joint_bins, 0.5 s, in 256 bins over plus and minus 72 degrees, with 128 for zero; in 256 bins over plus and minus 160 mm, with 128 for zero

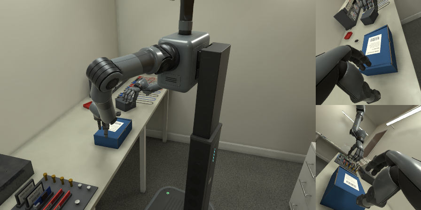R joints 15 34 -34 60 -50 79 61, 456 -110 155, -5 71 -70, -5 70 71, 62, tips 16 8 124, 27 86 125, 6 86 125, -16 86 121. L joints 29 96 -88 127 7 -5 49, 362 256 158, -1 0 -100, -64 77 1, 62, tips 17 -8 123, 27 -86 125, 6 -86 125, -16 -86 121. Torso joints 821. Base. Camera -387 1095 865, 42 -79 -45, -88 -47 2

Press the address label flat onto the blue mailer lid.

128 128 128 128 128 128 128 164 128 128 128 128 128 128 128 128 128 128 128 128 129 128 127 128 128 128 128 165 128 128 128 128 128 128 128 128 128 128 128 128 128 128 128 128
